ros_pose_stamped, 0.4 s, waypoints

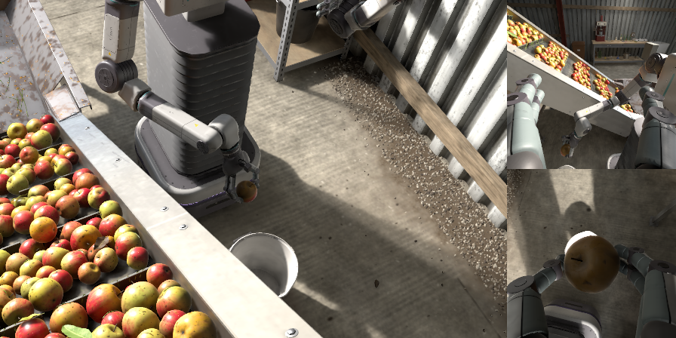R 570 -112 741, 54 15 -83, 24 -97 -3, 60, tips 0 -39 145, 12 37 146, -12 39 146. L 425 81 1367, -8 -99 -13, -100 9 -4, 126, tips 0 75 145, 12 -74 147, -12 -74 147. Camera 1400 -728 2358, -46 34 -82, 47 87 10
right_pose: {position: {x: 0.5701, y: -0.1119, z: 0.7408}, orientation: {x: -0.950, y: -0.111, z: -0.289, w: 0.047}}
right_gripper: {position: 0.0598}
right_thumb: {thumb_x: 0.0000, thumb_y: -0.0391, thumb_z: 0.1455}
right_index: {index_x: 0.0115, index_y: 0.0369, index_z: 0.1464}
right_middle: {middle_x: -0.0115, middle_y: 0.0388, middle_z: 0.1464}
left_pose: {position: {x: 0.4248, y: 0.0806, z: 1.3668}, orientation: {x: 0.499, y: -0.563, z: 0.454, w: 0.477}}
left_gripper: {position: 0.1261}
left_thumb: {thumb_x: 0.0000, thumb_y: 0.0752, thumb_z: 0.1454}
left_index: {index_x: 0.0115, index_y: -0.0741, index_z: 0.1465}
left_middle: {middle_x: -0.0115, middle_y: -0.0741, middle_z: 0.1465}

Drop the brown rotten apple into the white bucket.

right_pose: {position: {x: 0.5979, y: -0.0674, z: 0.6551}, orientation: {x: -0.947, y: -0.118, z: -0.293, w: 0.064}}
right_gripper: {position: 0.0449}
right_thumb: {thumb_x: 0.0000, thumb_y: -0.0302, thumb_z: 0.1444}
right_index: {index_x: 0.0115, index_y: 0.0289, index_z: 0.1455}
right_middle: {middle_x: -0.0115, middle_y: 0.0324, middle_z: 0.1458}
left_pose: {position: {x: 0.4250, y: 0.0809, z: 1.3669}, orientation: {x: 0.499, y: -0.563, z: 0.455, w: 0.477}}
